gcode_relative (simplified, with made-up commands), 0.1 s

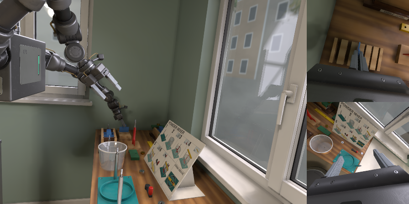R 511 -157 463, 69 16 -70, 65 -58 50, 90. L 595 639 84, 50 6 -87, 13 -99 0, 3. Base. Camera 565 -1027 580, 15 97 -16, 99 -14 10

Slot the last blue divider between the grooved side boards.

T2 G91 G1 X0.1 Y-0.1 Z4.1 A0.0 B0.0 C0.0 S0.2
